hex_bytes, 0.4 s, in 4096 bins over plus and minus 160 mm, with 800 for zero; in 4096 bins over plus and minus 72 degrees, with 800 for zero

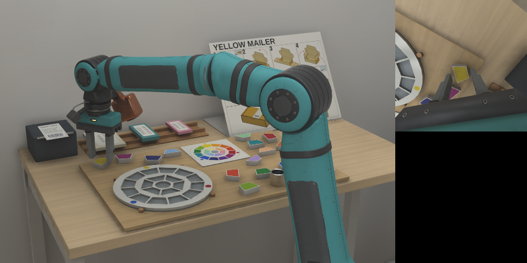R -257 622 1453, 0 100 0, -92 0 39, 44. Camera 667, 0 36 93, 100 0 0

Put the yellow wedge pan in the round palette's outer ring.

8048078568008008009A6
